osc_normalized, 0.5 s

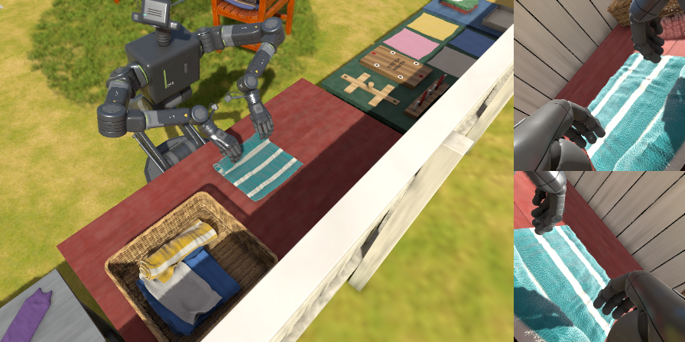R 556 -94 864, 17 0 -98, 93 34 16, 44, tips 15 17 124, 21 76 125, 4 76 125, -12 77 122, -27 79 109. L 554 83 863, 17 0 -99, -92 35 -16, 44, tips 15 -17 124, 21 -76 125, 4 -76 125, -13 -77 121, -28 -79 109. Base. Camera 1262 -702 1951, -41 45 -79, 72 69 2

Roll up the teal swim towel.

[-0.213, -0.003, 0.010, -0.004, -0.069, 0.000, 0.09, 0.000, 0.000, 0.000, 0.000, 0.000, 0.000, 0.000, 0.000, 0.000, 0.000, 0.000, 0.000, 0.000, 0.000, 0.000, -0.209, 0.003, 0.015, 0.002, -0.082, 0.000, 0.08, 0.000, 0.000, 0.000, 0.000, 0.000, 0.000, 0.000, 0.000, 0.000, 0.000, 0.000, 0.000, 0.000, 0.000, 0.000, 0.000, 0.000, 0.000]
